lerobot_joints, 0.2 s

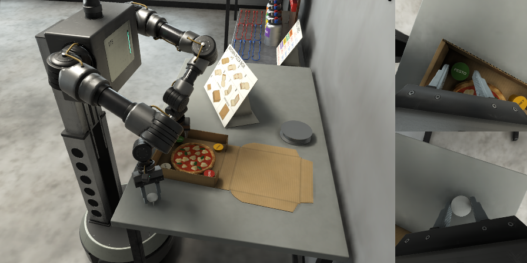R joints 77 17 -141 124 -71 -46 77, 331 -292 26, 20 -28 -94, -81 -59 0, 43. L joints 81 -12 -129 102 -71 -4 129, 324 82 48, -8 33 -94, 97 25 0, 57. Torso joints 844. Base. Camera 716 -1053 1022, -20 76 -62, 97 25 0
{"right_j1.pos": 76.8, "right_j2.pos": 17.5, "right_j3.pos": -140.8, "right_j4.pos": 123.6, "right_j5.pos": -71.2, "right_j6.pos": -46.1, "right_j7.pos": 77.2, "right_grip.pos": 39, "left_j1.pos": 80.9, "left_j2.pos": -11.6, "left_j3.pos": -129.0, "left_j4.pos": 101.8, "left_j5.pos": -71.0, "left_j6.pos": -3.8, "left_j7.pos": 128.8, "left_grip.pos": 52, "t1.pos": 844.4, "forward.pos": 0.0, "left.pos": 0.0, "turn_left.pos": 0.0}

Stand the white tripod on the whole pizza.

{"right_j1.pos": 76.8, "right_j2.pos": 17.5, "right_j3.pos": -140.8, "right_j4.pos": 123.5, "right_j5.pos": -71.1, "right_j6.pos": -46.0, "right_j7.pos": 77.1, "right_grip.pos": 37, "left_j1.pos": 87.5, "left_j2.pos": -10.8, "left_j3.pos": -125.9, "left_j4.pos": 107.5, "left_j5.pos": -72.7, "left_j6.pos": -0.2, "left_j7.pos": 127.6, "left_grip.pos": 49, "t1.pos": 843.9, "forward.pos": 0.0, "left.pos": 0.0, "turn_left.pos": 0.0}
